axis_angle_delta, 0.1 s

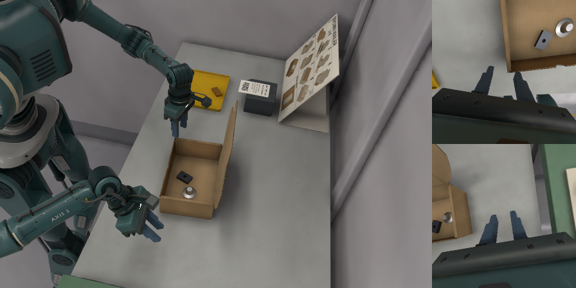R 430 -281 128, 53 0 -85, -2 -100 -1, 26. L 429 110 112, 2 -2 -100, -37 -93 1, 41. Base. Camera 552 -803 1016, 0 69 -72, 99 9 8

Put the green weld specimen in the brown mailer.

right position: 0.0 0.0 0.0; rotation: 0.22 0.47 -0.86 0.1
left position: -1.2 5.8 -0.1; rotation: 0.12 0.09 0.99 3.6; gripper: 4.6
base: 0.0 0.0 0.0
